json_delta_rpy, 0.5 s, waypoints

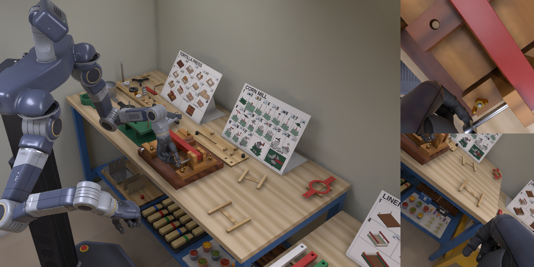R 386 -375 207, 1 0 -100, 71 70 1, 11, tips 15 29 124, 15 66 126, 6 43 74, -10 40 66, -22 39 59. L 474 104 109, 62 -61 -50, 35 -36 87, 3, tips 15 -35 124, 16 -61 125, 7 -45 63, -10 -43 55, -22 -42 50. Base. Camera 707 -1273 1172, -8 83 -54, 99 11 1

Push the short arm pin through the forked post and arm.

{"right": {"position": {"x": -0.3, "y": 0.0, "z": 0.0}, "thumb": {"thumb_x": 0.0, "thumb_y": 0.1, "thumb_z": 0.0}, "index": {"index_x": -0.1, "index_y": -0.3, "index_z": -0.1}, "middle": {"middle_x": -0.1, "middle_y": 0.1, "middle_z": 0.2}, "ring": {"ring_x": -0.1, "ring_y": 0.1, "ring_z": -0.7}, "little": {"little_x": 0.2, "little_y": 0.0, "little_z": 0.1}}, "left": {"position": {"x": 9.2, "y": 9.2, "z": 0.5}, "rotation": {"roll": 0.0, "pitch": 0.0, "yaw": -0.4}, "grip": 0.00, "thumb": {"thumb_x": 1.9, "thumb_y": -19.2, "thumb_z": -6.6}, "index": {"index_x": 3.0, "index_y": 17.7, "index_z": -6.4}, "middle": {"middle_x": 0.0, "middle_y": 0.0, "middle_z": -0.1}, "ring": {"ring_x": -0.1, "ring_y": -0.2, "ring_z": -0.1}, "little": {"little_x": 0.7, "little_y": 1.0, "little_z": 0.8}}, "base": {"forward": 0.1, "left": -0.1, "turn_left": 0.0}}
